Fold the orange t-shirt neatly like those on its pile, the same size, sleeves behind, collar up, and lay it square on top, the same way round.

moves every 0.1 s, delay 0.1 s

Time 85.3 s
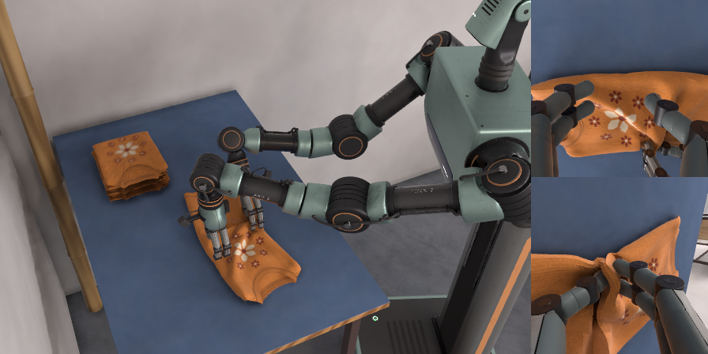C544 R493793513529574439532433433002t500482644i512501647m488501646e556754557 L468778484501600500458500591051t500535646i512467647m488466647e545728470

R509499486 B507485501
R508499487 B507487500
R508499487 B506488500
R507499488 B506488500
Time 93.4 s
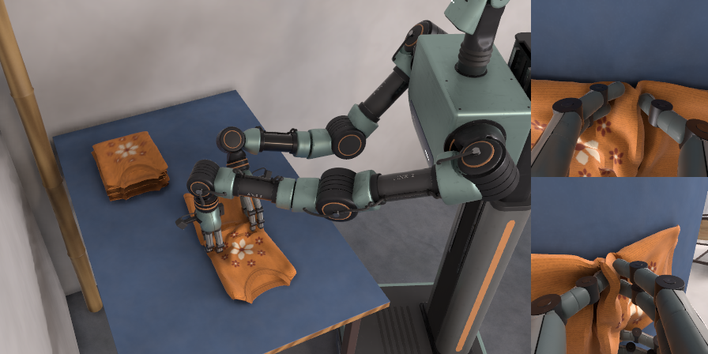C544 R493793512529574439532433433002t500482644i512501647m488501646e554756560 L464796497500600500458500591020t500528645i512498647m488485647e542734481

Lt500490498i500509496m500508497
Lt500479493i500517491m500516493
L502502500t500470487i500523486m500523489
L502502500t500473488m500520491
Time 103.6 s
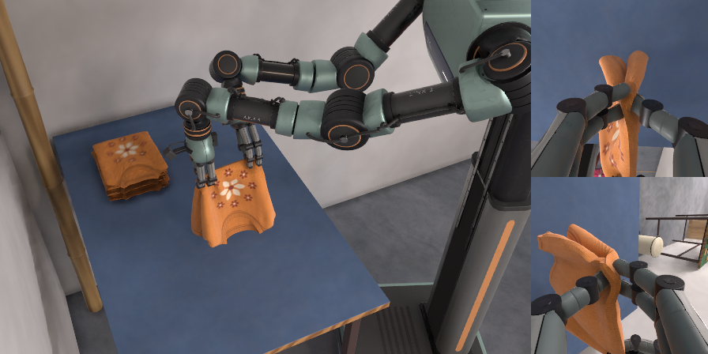C544 R492735512529574439532433433002t500482644i512501647m488501646e553702559 L463738496500600499457501590000t500517643i512503645m488501642e541680481

R498486492499499500500 L500485491499499500500
R498485492499499500500 L500484490499498500500
R498483491499498500500 L499482490499498500500
R498483491 L500482490498498500500
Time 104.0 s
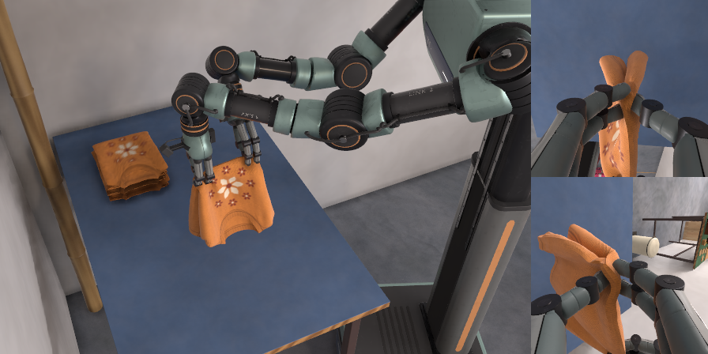C544 R490730509530573439533432434002t500483644i512501647m488501646e551698557 L462732492500600498455502589000t500517643i512503645m488501642e540679479

R498482490499498499500 L499481489
R498482491 L499481488499499499500
R497481490499499499500 L499480488499498499500
R497481490499498500500 L500481488498498500500
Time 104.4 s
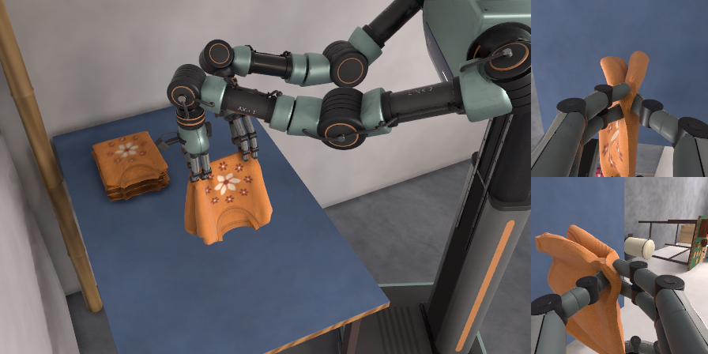C544 R489723505532572439534431436002t500483644i512501647m488501646e547694555 L461724487501600496453504588000t500517643i512503645m488501642e538676477

R498480490499498500500 L499481488498498500500
R498481490499498500500 L499480488498498500500
R498481490 L499480488
R498481490499499500500 L500481488498499500500
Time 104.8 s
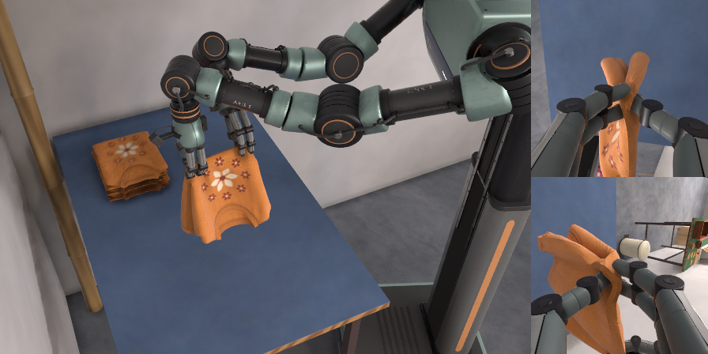C544 R487715500534571439535430438001t500483644i512501647m488501646e544688553 L460717482501600493451506587000t500517643i512503645m488501642e537674476

R498482490499498499500 L499481488498498499500
R498483491499498499500 L500482490
R498483492499499500500 L499482490499498500500
R498484492499499500500 L500484490
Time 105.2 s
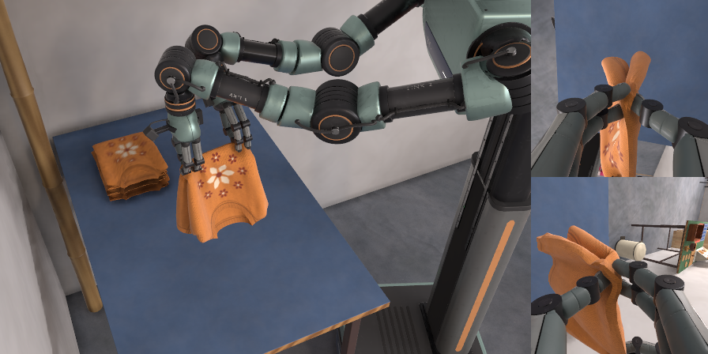C544 R486708496537570439536429440001t500483644i512501647m488501646e540683551 L458710477502600491449508586000t500517643i512503645m488501642e535669473

R499485493499499500500 L500485491499499500500
R499486494499499500500 L500486492499499500500
R500488495 L501487493499499500500
R500490496499499500500 L501490494499499500500
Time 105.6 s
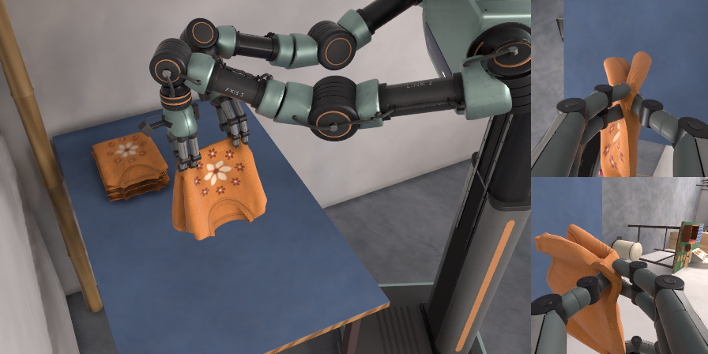C544 R485703493538570439537428441001t500483644i512501647m488501646e538678550 L457704473502599490447510584000t500517643i512503645m488501642e533666472

R501493497 L501493497
L502496499
R502499501
hold
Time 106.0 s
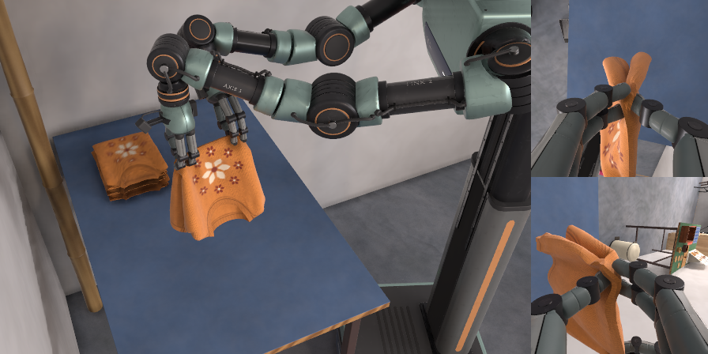C544 R484701491538569439537428442000t500483644i512501647m488501646e537676550 L457702472503599490447510584000t500517643i512503645m488501642e533665471

hold
hold
L502499501
R502499502
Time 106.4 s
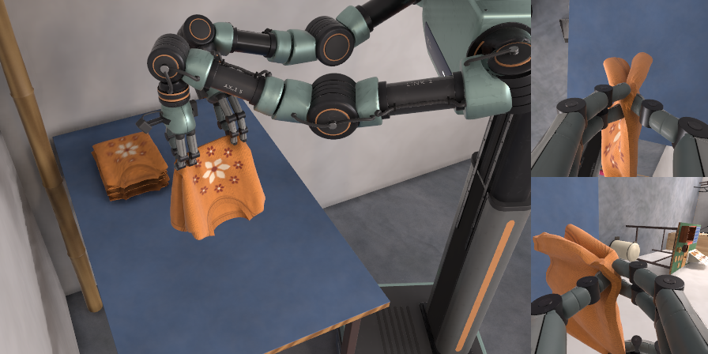C544 R484701492538569439537428442000t500483644i512501647m488501646e537676550 L457702472503599489447510584000t500517643i512503645m488501642e533665471

hold
hold
hold
hold
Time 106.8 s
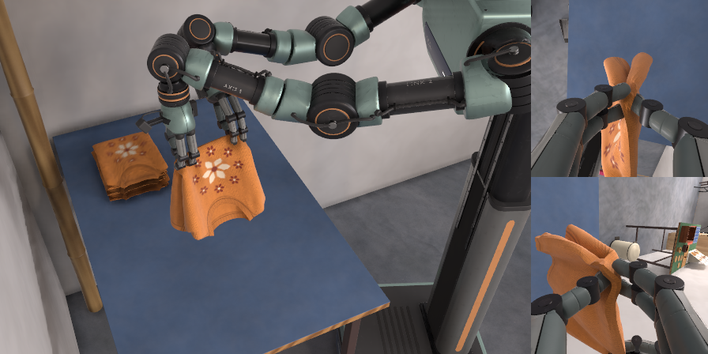C544 R484701492538569439537428442000t500483644i512501647m488501646e537676550 L457702472502599489447510584000t500517643i512503645m488501642e533665471

B503495498
B508483495
L501499503 B515468491
R499500508 B520456488
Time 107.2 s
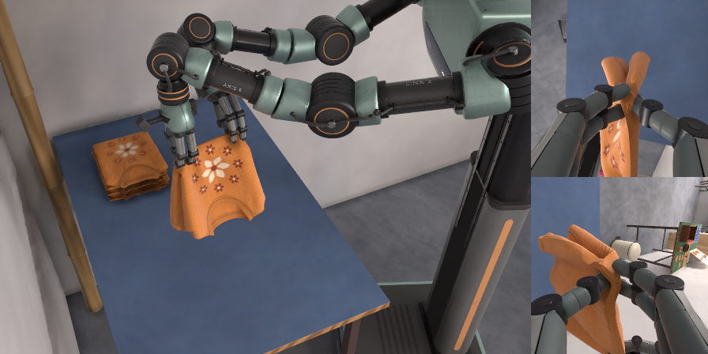C544 R483700495537570439537428441000t500483644i512501647m488501646e534676558 L455702476502600490447509585000t500517643i512503645m488501642e529665479

B523451486
B523451486
B520457487
B514469491
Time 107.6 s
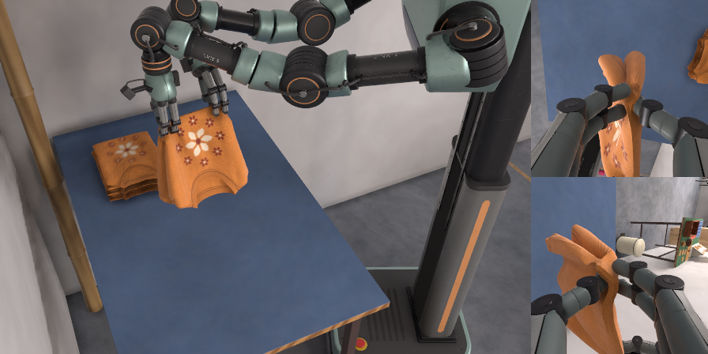C544 R470701525535569437534427440000t500483644i512501647m488501646e526676581 L442702506502599489451511586000t500517643i512503645m488501642e517665502

B507486495
B506498497
B513503497
B526502494
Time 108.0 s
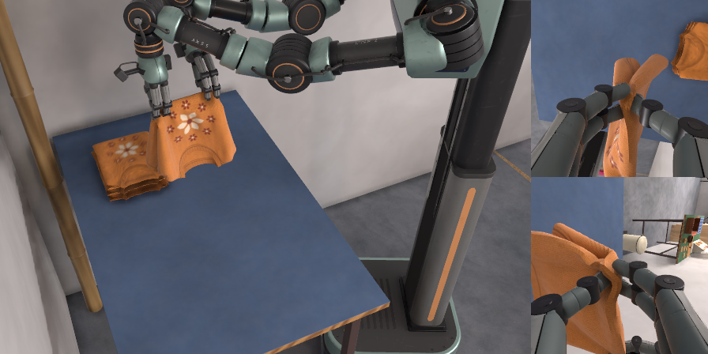C544 R468700531534569436534428440000t500483644i512501647m488501646e523677585 L439702513502599489452510587000t500517643i512503645m488501642e513665506

B537501491
B545501489
B549501489
B550501488
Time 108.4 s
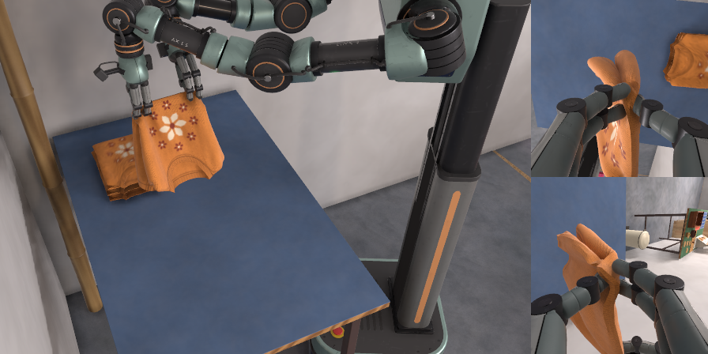C544 R450701534533569435532428439000t500483644i512501647m488501646e506676588 L422702517502599489455510588000t500517643i512503645m488501642e494664509

B545502489
B538502491
B528502494
B517501496
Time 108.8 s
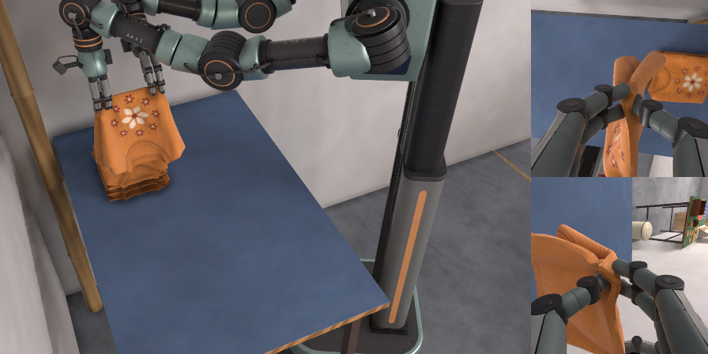C544 R431701538531569435530428438000t500483644i512501647m488501646e491677590 L402703522502599489457510590000t500517643i512503645m488501642e477666512

hold
hold
hold
hold
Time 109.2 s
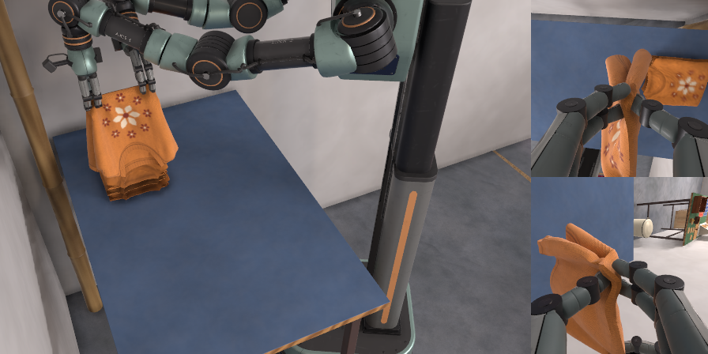C544 R429701539530569434530428438000t500483644i512501647m488501646e490677590 L400702523501599489457510590000t500517643i512503645m488501642e475665512

hold
hold
hold
hold
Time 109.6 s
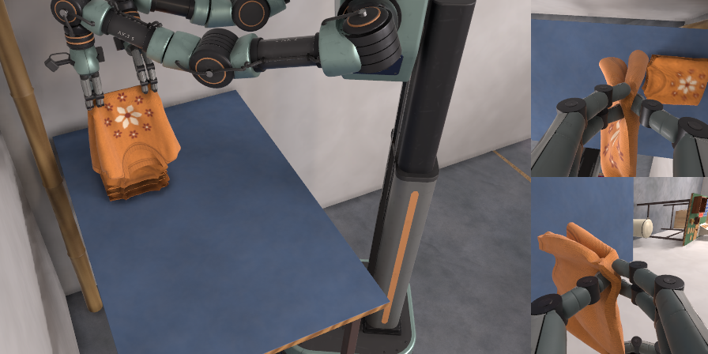C544 R429701539530569434530428438000t500483644i512501647m488501646e489676590 L400702523501599489458510590000t500517643i512503645m488501642e475665512

hold
hold
hold
hold
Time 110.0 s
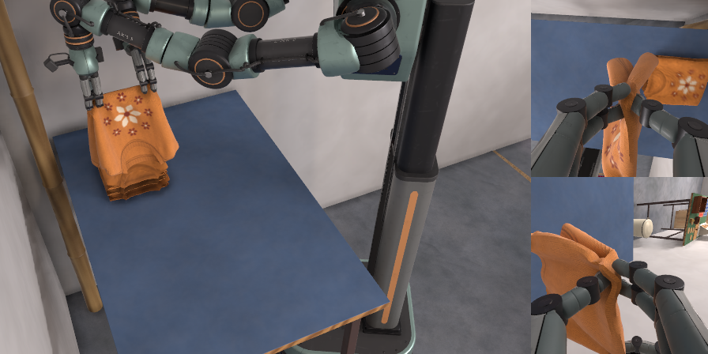C544 R430701539530569434530428438000t500483644i512501647m488501646e489677590 L400702523501599489457510590000t500517643i512503645m488501642e475665512

hold
hold
hold
hold
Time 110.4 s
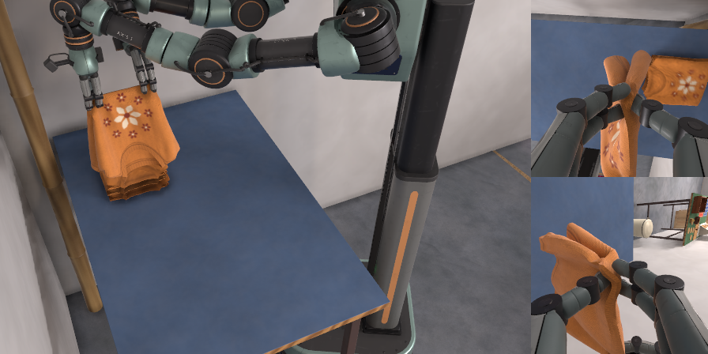C544 R429701539530569434530428438000t500483644i512501647m488501646e489676590 L400702523501599489457510590000t500517643i512503645m488501642e475665512

hold
hold
hold
hold
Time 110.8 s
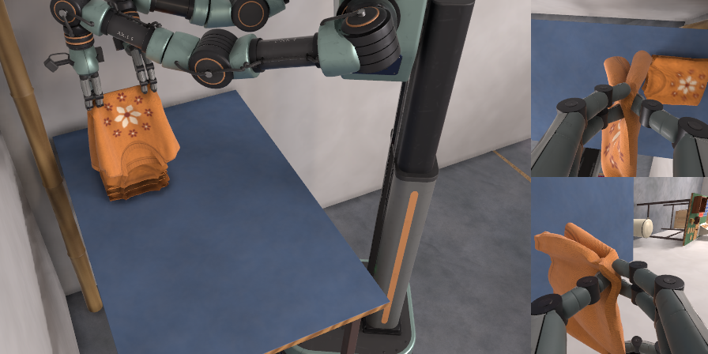C544 R429701539530569434530428438000t500483644i512501647m488501646e489676590 L400702523501599489457510590000t500517643i512503645m488501642e475665512

hold
hold
hold
hold
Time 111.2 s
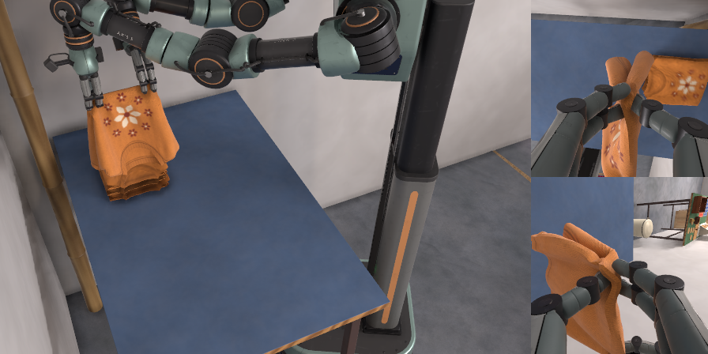C544 R429701539530569434530428438000t500483644i512501647m488501646e489676590 L400702523501599489457510590000t500517643i512503645m488501642e475665512

hold
hold
hold
hold
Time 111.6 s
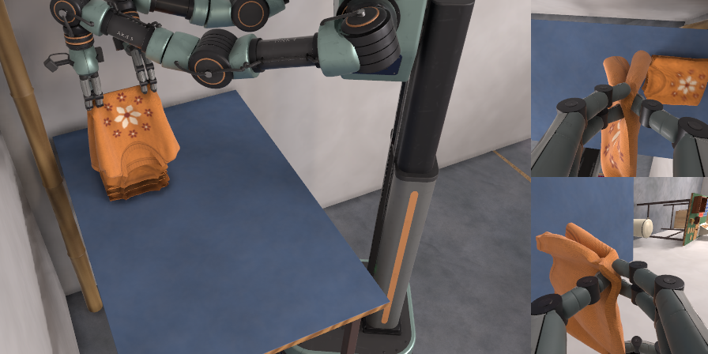C544 R429701539530569434530428438000t500483644i512501647m488501646e489676590 L400702523501599489457510590000t500517643i512503645m488501642e475665512

hold
hold
hold
hold
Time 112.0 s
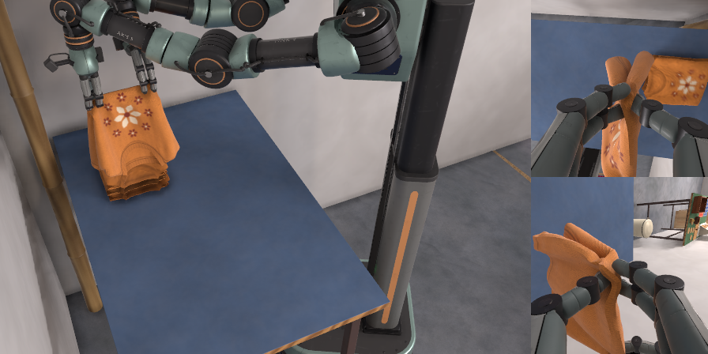C544 R429701539530569434530428438000t500483644i512501647m488501646e489676590 L400702523501599489457510590000t500517643i512503645m488501642e475665512

hold
hold
hold
hold
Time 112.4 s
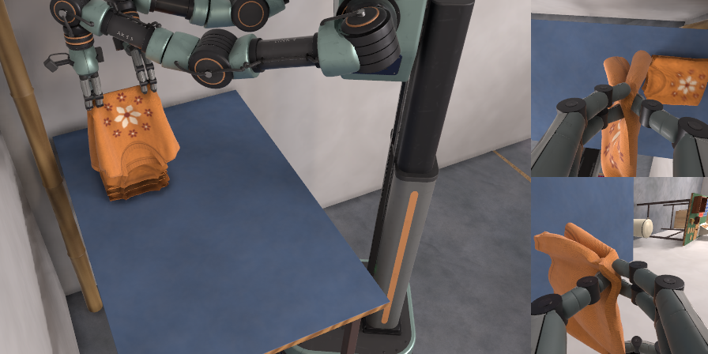C544 R429701539530569434530428438000t500483644i512501647m488501646e489676590 L400702523501599489457510590000t500517643i512503645m488501642e475665512

hold
hold
hold
hold
R502502501e498499502 L502502500e499499499
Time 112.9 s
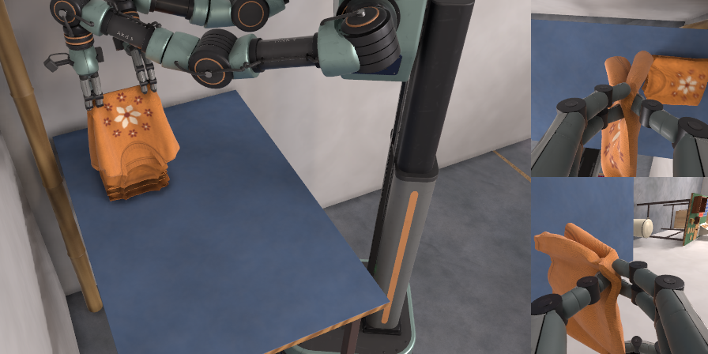C544 R429701539530569434530428438000t500483644i512501647m488501646e489676590 L400702523501599489457510590000t500517643i512503645m488501642e475665512

R502507501e498505502 L502507500e499504499
R502514501e498512502 L503514500e499511499
R502519500e498516501 L502519500e499515499
R502524500e498518502 L502524500e499518499
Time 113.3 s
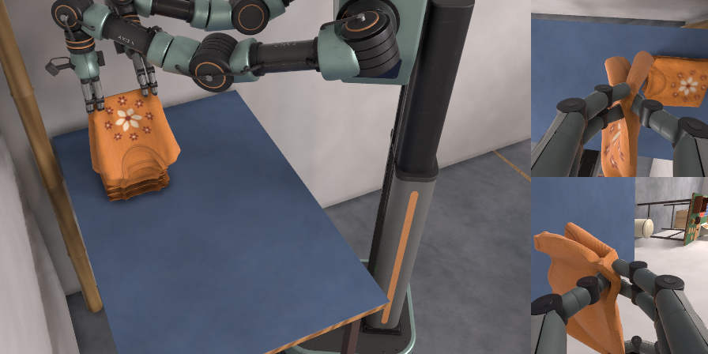C544 R429706539530569434530428438000t500483644i512501647m488501646e489682590 L400708523501599489457510590000t500517643i512503645m488501642e475670512

R502524500e498519502 L502524500e499519499
R502523501e498519502 L502522500e499519499
R502521501e498519502 L502520500e499518499
R502521501e498519501 L503520500e499518499
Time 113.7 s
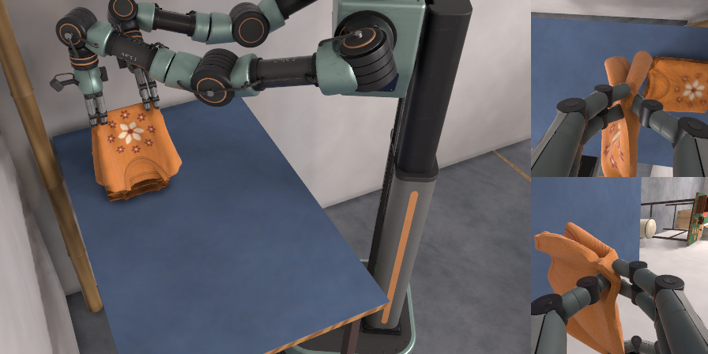C544 R429717539530569434530428438000t500483644i512501647m488501646e489691590 L400718523501599489457510590000t500517643i512503645m488501642e475680512

R502520500e498518501 L503520500e499517499
R502519500e498518501 L502519500e498516499
R502521500e498519501 L502521500e498518499
R502521500e498519501 L502521500e499518499
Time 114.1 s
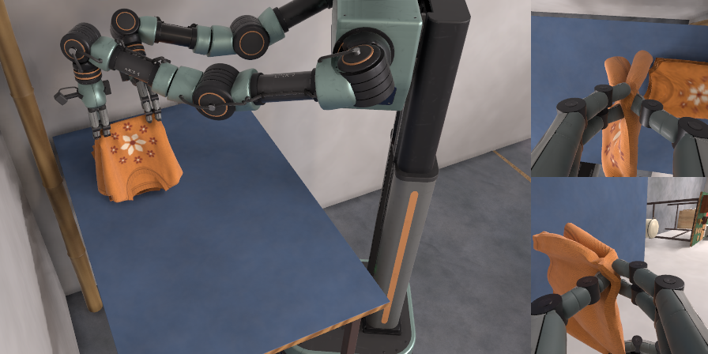C544 R429726539530569434530428438000t500483644i512501647m488501646e489700590 L400727523501599489457510590000t500517643i512503645m488501642e475689512

R502521501e498519501 L502521500e499518499
R502519501e498519501 L502519500e498517499
R502521501e498519501 L502521500e499519499
R502520500e498518501 L502520500e499518499
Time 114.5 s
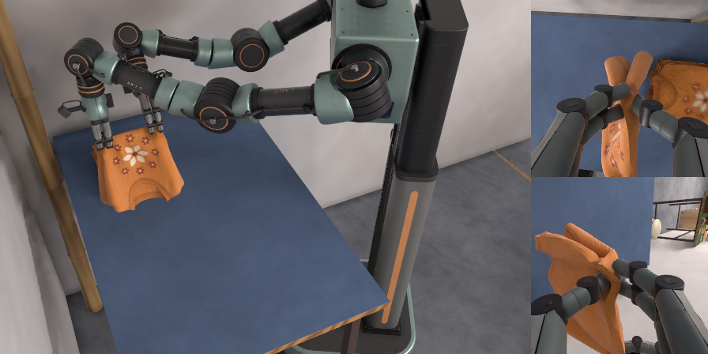C544 R429734539530569434530428438000t500483644i512501647m488501646e489709590 L400735523501599489457510590000t500517643i512503645m488501642e475698512

R502521500e498519501 L502520500e499518499
R502519500e498519501 L502518500e498517499
R502517500e498519501 L502517500e498517499
R502511500e498513501 L502511500e498512499
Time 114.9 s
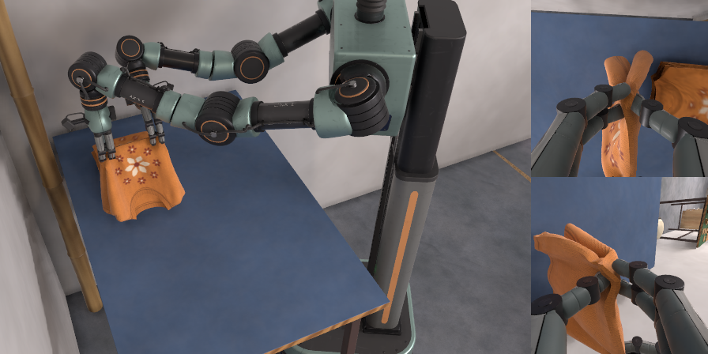C544 R429743539530569434530428438000t500483644i512501647m488501646e489719590 L400744523501599489457510590000t500517643i512503645m488501642e475707512

L503505500
R502500501
L503500500
hold
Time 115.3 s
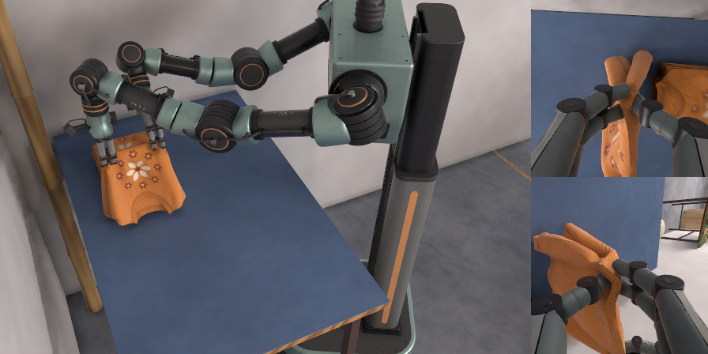C544 R429745539530569434530428438000t500483644i512501647m488501646e489721590 L400746523501599489457510590000t500517643i512503645m488501642e475709512

hold
hold
hold
hold
hold
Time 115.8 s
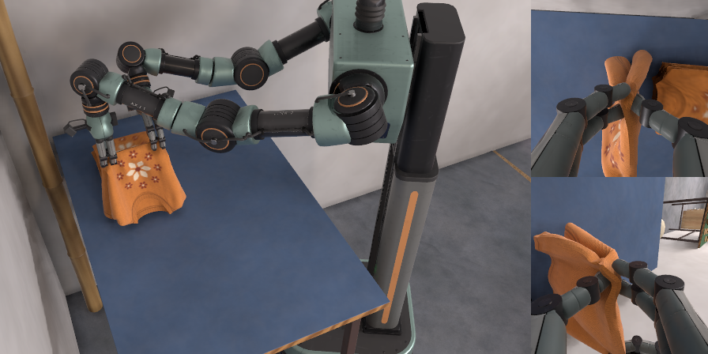C544 R429745539530569434530428438000t500483644i512501647m488501646e489721590 L400746523501599489457510590000t500517643i512503645m488501642e475709512

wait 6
B500499500
B501498500
B502497500
B503495500
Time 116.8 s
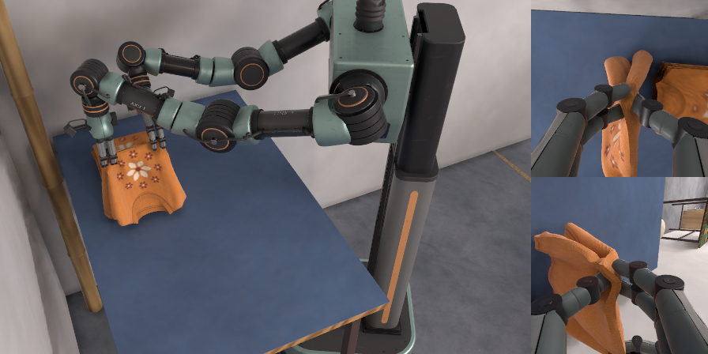C544 R429745539530569434530428438000t500483644i512501647m488501646e489721591 L400746523501599489457510590000t500517643i512503645m488501642e475709513

B503494500
B504492500
B504491500
B505490500
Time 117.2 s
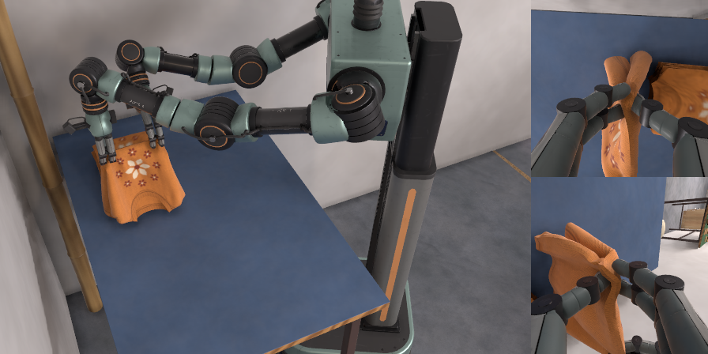C544 R428745542530569434530428438000t500483644i512501647m488501646e488721594 L399747526501599489457510590000t500517643i512503645m488501642e473709516

B505489500
B506488500
B507487500
B507487499
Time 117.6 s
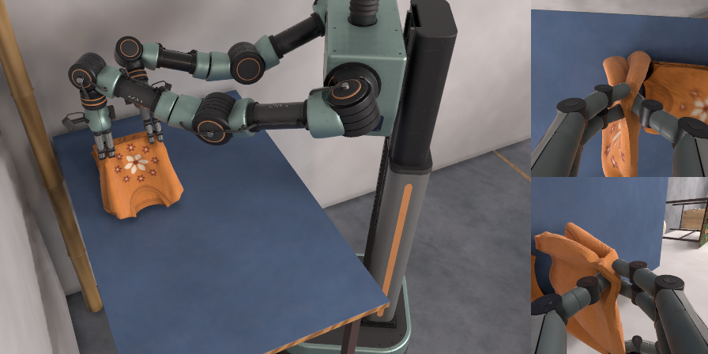C544 R426745547530569434530428438000t500483644i512501647m488501646e485721599 L397747531501599489457510590000t500517643i512503645m488501642e471709521

B507486499
B507485500
B508484500
B508485500
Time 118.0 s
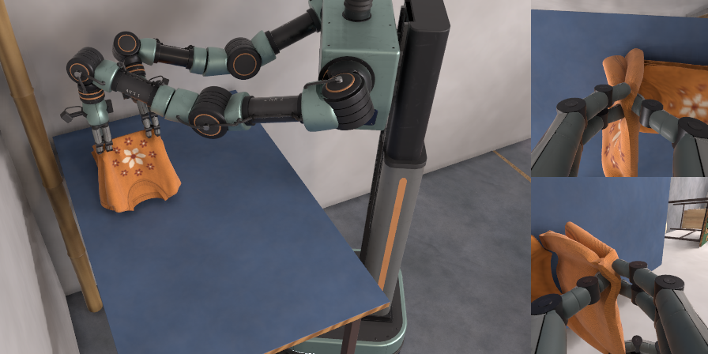C544 R423745553530569434530428438000t500483644i512501647m488501646e483721606 L394747537501599489458510590000t500517643i512503645m488501642e469709528

B508485500
B508484500
B507484500
B507485500
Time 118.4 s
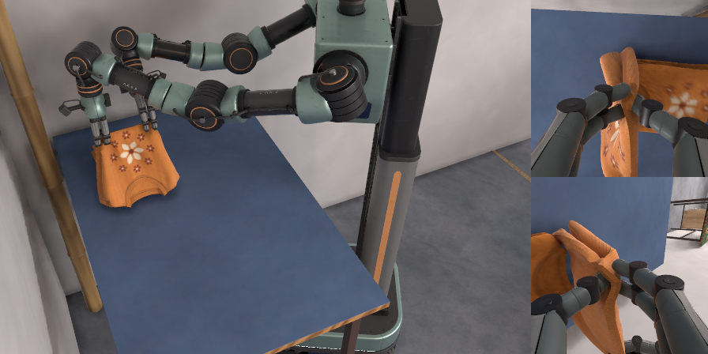C544 R421745560530569434530428438000t500483644i512501647m488501646e480721613 L391747544501599489458510590000t500517643i512503645m488501642e466709534

B507485500
B508486499
B507486500
B507487500
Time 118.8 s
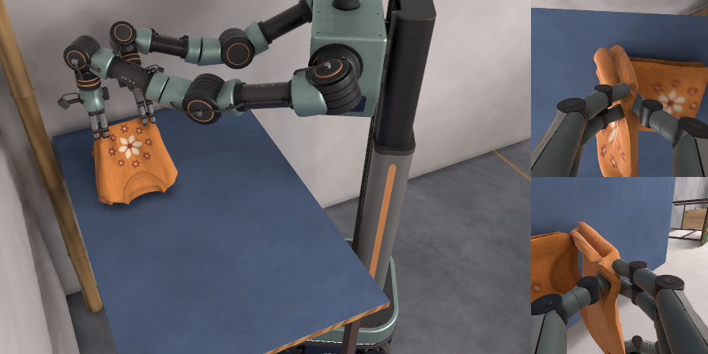C544 R418745567530569434530428438000t500483644i512501647m488501646e478721619 L389747551501599489458510590000t500517643i512503645m488501642e464709541

B506488500
B505489499
B505490500
B505491500
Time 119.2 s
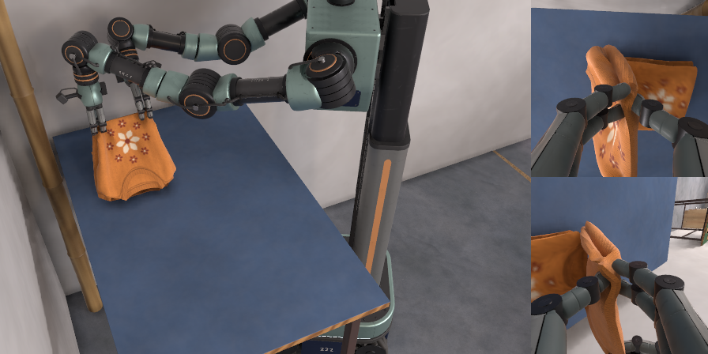C544 R416745572530569434530428437000t500483644i512501647m488501646e476721624 L387747556501599489458510590000t500517643i512503645m488501642e462709546

B504492500
B503493500
B502495500
B502496500
